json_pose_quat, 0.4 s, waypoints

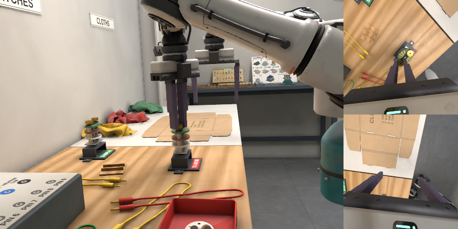R 528 -243 152, 0 0 -100, -91 -40 0, 128. L 489 56 124, 0 0 -100, -28 -96 0, 19. Base. Camera 15 770 294, 56 -81 -17, -83 -56 -6
{"right": {"position": [0.528, -0.243, 0.152], "rotation": [0.002, -0.838, 0.545, -0.002], "gripper": 0.128}, "left": {"position": [0.489, 0.056, 0.124], "rotation": [0.002, 0.990, -0.143, 0.000], "gripper": 0.019}, "base": [0.000, 0.000, 0.000]}

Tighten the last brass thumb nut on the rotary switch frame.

{"right": {"rotation": [0.002, -0.839, 0.545, 0.000]}, "left": {"position": [0.489, 0.055, 0.125], "rotation": [0.001, 0.813, -0.583, -0.001], "gripper": 0.000}, "base": [0.000, 0.000, -0.001]}
